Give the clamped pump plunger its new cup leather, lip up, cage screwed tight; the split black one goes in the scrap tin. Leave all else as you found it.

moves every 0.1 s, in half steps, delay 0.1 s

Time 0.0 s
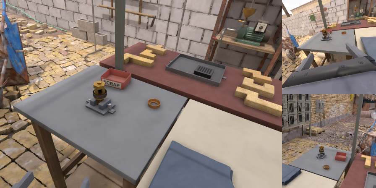C535 R464593302511518598599491490110e390536224

hold
B500504500
B501513500
B501527500
R500500503 B502539500
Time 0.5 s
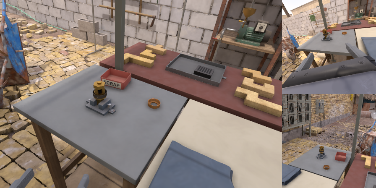C535 R462592307511518598599492490110e388536230

B503550500
B503556500
B503560500
B503562500
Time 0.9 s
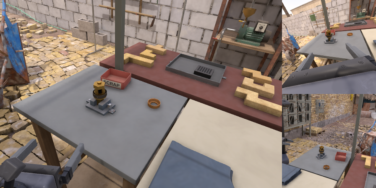C535 R453592329511518598599491490110e379536252

B503560500
B503556500
B502548500
B502536500
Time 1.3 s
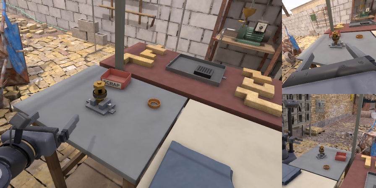C535 R443593353511518598599491490110e370536274

B501524500
B501511500
hold
hold
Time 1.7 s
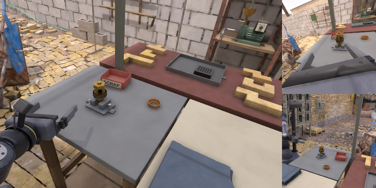C535 R441592358511518598599491490110e367536280

hold
hold
R510498516486500503497
R519496534470500504491
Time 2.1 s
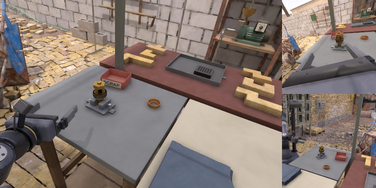C535 R442592359511522597599492491108e368536279

R527492554455498505500
R535488566440498507493
R540484570436500506500
R541484569436500506494
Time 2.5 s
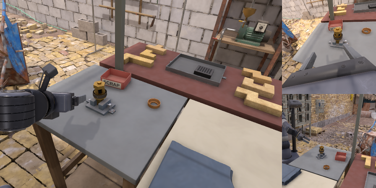C535 R449590373508558581600493495094e378534278

R542484570433500506500
R542484567433500506494
R541482563436500506500
R540484559439500506494
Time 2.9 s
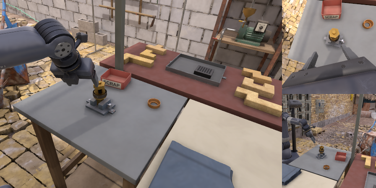C535 R457587388504590544600496499082e401533298

R537490553443500504500
R533500549452500505500
R527508543457500505500
R516520526472500502500
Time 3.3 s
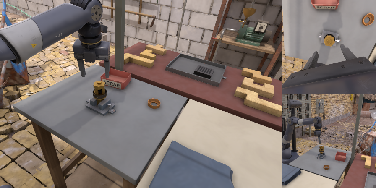C535 R464586399501600506600499500076e418545326

R507524510487498501500
R503512500
R501504499500500500500
hold
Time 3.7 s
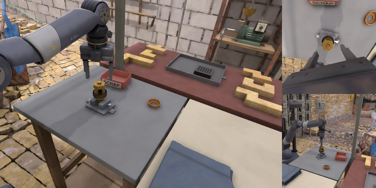C535 R465590401500600500600500500076e421549331

hold
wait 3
R500496494
hold
hold
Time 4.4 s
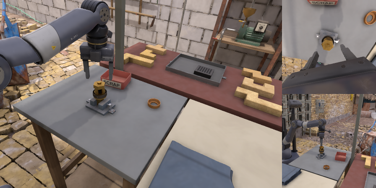C535 R465590400500600500600500500076e420548331

hold
R497508503500500500492
R496520507500498500486
R496532504
R497540500501500501493
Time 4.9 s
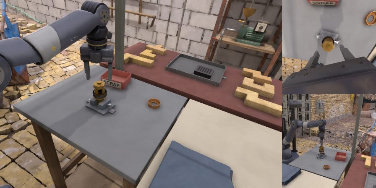C535 R465593402500600500600500501063e420548331

R499538499
R499532499500500500471
R499516499
hold
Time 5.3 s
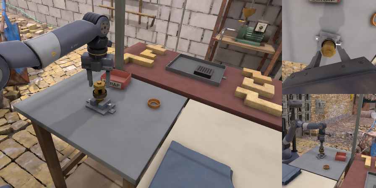C535 R465601402500600500600500501046e420548331

hold
R500500497500498500500
R501500499500484500500
R501500499500468500500
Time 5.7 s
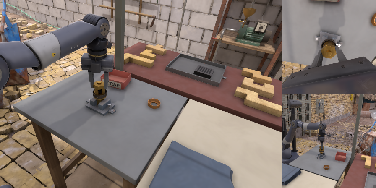C535 R464601402500600500600500503043e420548331

R500500497500446500500
R500500497500426500500
R500500497500410500500
R500500497500398500500
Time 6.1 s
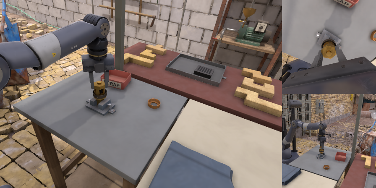C535 R465601402500600500589500546043e420548331

R500500497500392500500
R499500496500390500500
R499500496500390500500
R499498496500390500500
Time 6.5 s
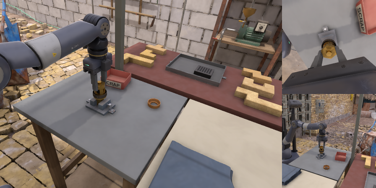C535 R465601402500600500527500596043e420548331

R499498496500390500500
R497498494500390500500
R499498493500390500500
R499498493500390500500
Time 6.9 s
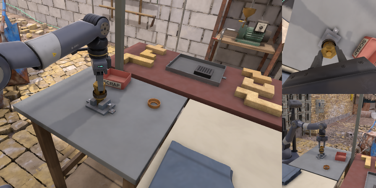C535 R465601403501600500449500586043e420548331

R499498493500390500500
R499498493499390501500
R500498492499388501500
R500498492500392500500
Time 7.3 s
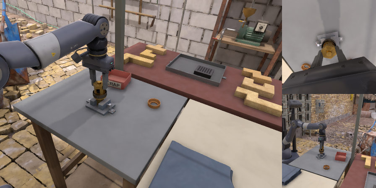C535 R465601403500600501402500521043e420548331

R500498492499392499500
R500500492499390499500
R502498493499390499500
R502498493499390499500
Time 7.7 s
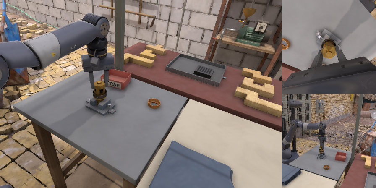C535 R464601403499600501418500443043e420548330

R503498492497390497500
R503498492500390497500
R504498493500392497500
R503498494500390497500
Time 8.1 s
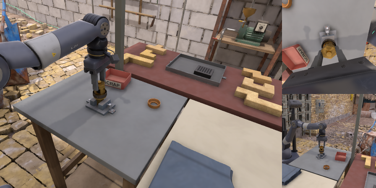C535 R464601402499600501486501401043e420548331

R503498494500392497500
R503498494500398497500
R503498494500436497500
hold
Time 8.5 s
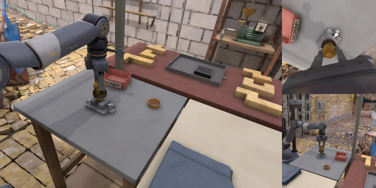C535 R464601402499600500558501418043e420548331

hold
R503500494500500500500
hold
hold
R503500494500502500514
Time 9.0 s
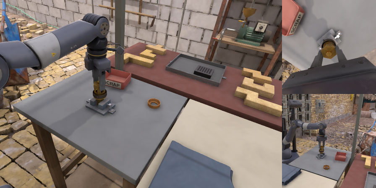C535 R464601402500600500562500421043e420548331

hold
R500498497
hold
R499498499500508500500
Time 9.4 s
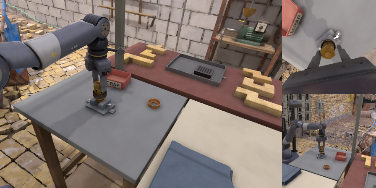C535 R465601402500600500561500421057e420548330

R499498499500548500500
R499498499500592500500
R499498499500612500500
R500498497500614500500
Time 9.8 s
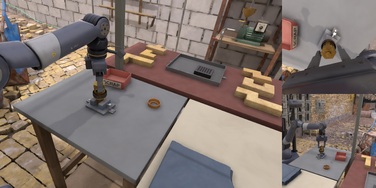C535 R465601402500600500509500400057e420548330

R500498497500616500500
R499500499500616500500
R499500499500616500500
R499498499500616500500
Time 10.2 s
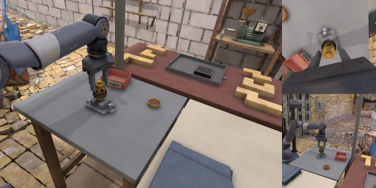C535 R464601402500600500429500429057e420548330

R500498497500616500500
R500498497500618500500
R500498497500614500500
R500498497500616500500
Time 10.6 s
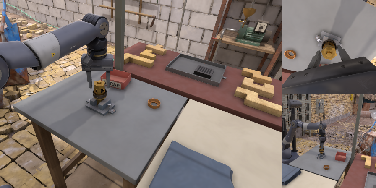C535 R465601402501600500400501508057e420548331

R500500497501616501500
R499498499501618501500
R499498499500618500500
R500498497500616500500
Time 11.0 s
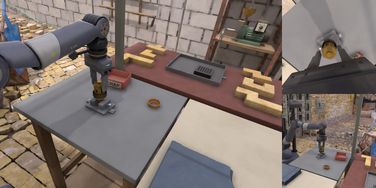C535 R464601402500600500443500582057e420548331

R500498497500614500500
R500498497500616500500
R499500499500618500500
R500498497500618500500
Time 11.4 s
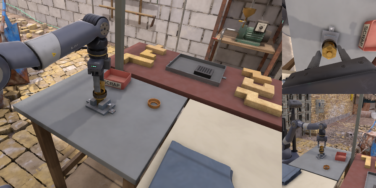C535 R465601402500600499525501597057e420548331

R500498497500618500500
R500498497500616500500
R499498499501618499500
R499498499501610499474
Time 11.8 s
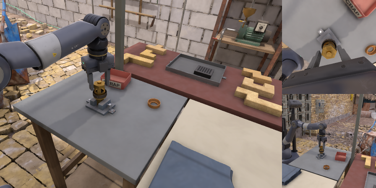C535 R465601402500600500591500542057e420548331

R500498497500568500500
R500498497
hold
hold
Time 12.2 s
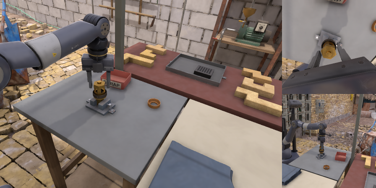C535 R465601402500600499599500513057e420548331

hold
hold
hold
hold
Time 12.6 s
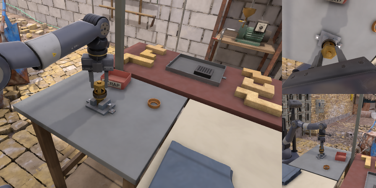C535 R464601402500600499599500514042e420548331

hold
R500498497500452500500
R500498497500404500500
R500498497500386500500
R500498497501384501500
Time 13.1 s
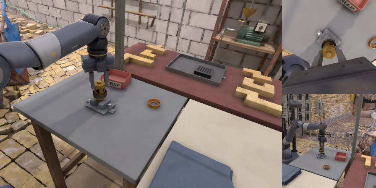C535 R465601402500600499577500564042e420548331

R500498497501382501500
R499498496500384500500
R499498496500384500500
R499498496500382500500
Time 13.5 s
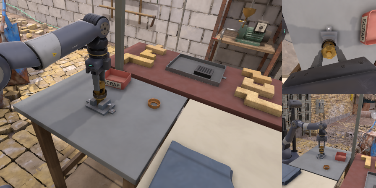C535 R465601402500600499499501600042e420548331

R499498496500384500500
R499498496500386500500
R499498496500384500500
R499498496500382500500
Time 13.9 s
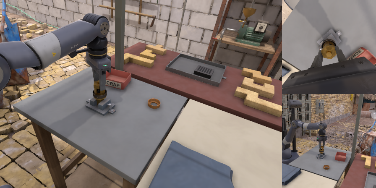C535 R465601403500600500423501564042e420548331

R499498496500384500500
R500498494500386500500
R500498494500382500500
R500498494500382500500
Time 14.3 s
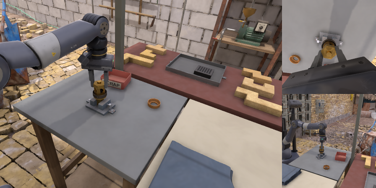C535 R464601403500600500402501482042e420548331

R500498494500384500500
R500498494500384500500
R500498494500384500500
R502498496500382500500
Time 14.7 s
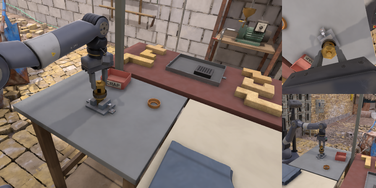C535 R464601402500600500450500413042e420548331

R502498496500384500500
R502498496500386500500
R502498496500384500500
R502498496500390500500
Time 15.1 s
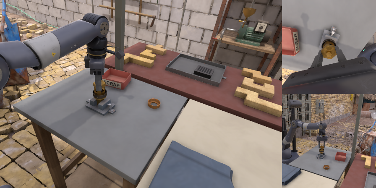C535 R464601402500600500535500406042e420548331

R502498496500432500500
R502498496500474500500
hold
hold
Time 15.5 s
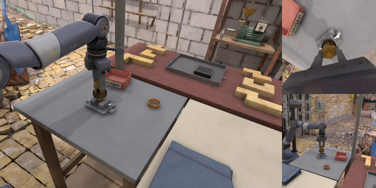C535 R464600402500600500562500421042e420548331

R502498496500502500514
hold
hold
hold
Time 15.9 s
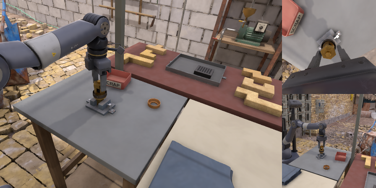C535 R465600402500600500561500421056e420548331

R499500499500508500500
R499498499500548500500
R499498499500592500500
R500498497500612500500
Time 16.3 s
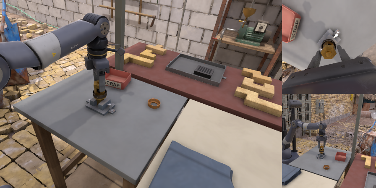C535 R465600402500600500531500405056e420548331

R500498497500618500500
R500498497500618500500
R499498499500616500500
R499498499500618500500
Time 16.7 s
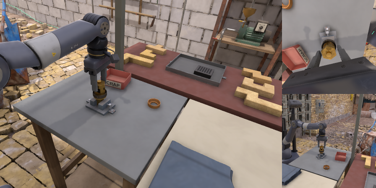C535 R465600402500600500447500415056e420548331

R500498497500618500500
R500500497500616500500
R500500497500614500500
R500498497500616500500
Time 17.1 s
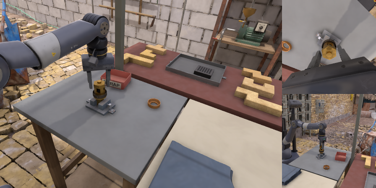C535 R465601402500600500401500486056e420548331

R500498497500618500500
R499498499500618500500
R499498499500616500500
R500498497500616500500
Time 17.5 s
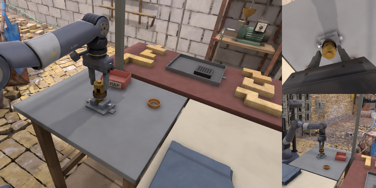C535 R464601402500600500427501568056e420548331

R500498497500614500500
R500498497500614500500
R500498497500616500500
R500498497501616499500
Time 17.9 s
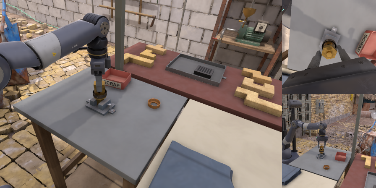C535 R465601402500600499504501600056e420548331

R499498499501618499500
R499498499500616500500
R500498497501618501500
R500498497500616500500
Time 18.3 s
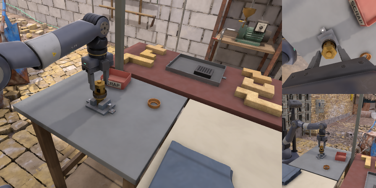C535 R465601402500600500579500561056e420548331

R500498497500608500474
R499500499500568500500
R500498497500526500500
hold
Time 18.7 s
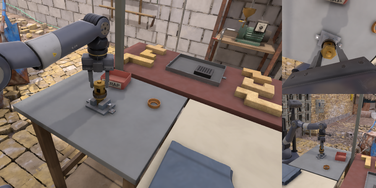C535 R464601402499600499599501513043e420548331

hold
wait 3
R500496497501450499500
R500496497501402499500
R500496497501386499500
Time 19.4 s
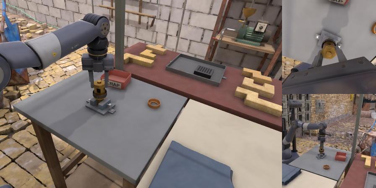C535 R465601402500600500593501537043e420548331

R500496497501384499500
R500496497500382500500
R500496497500384500500
R499496496500382500500
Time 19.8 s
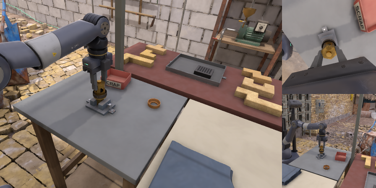C535 R465601402500600499532501595043e420548331

R499496496500384500500
R499496496500382500500
R499496496501382501500
R499496496501384501500
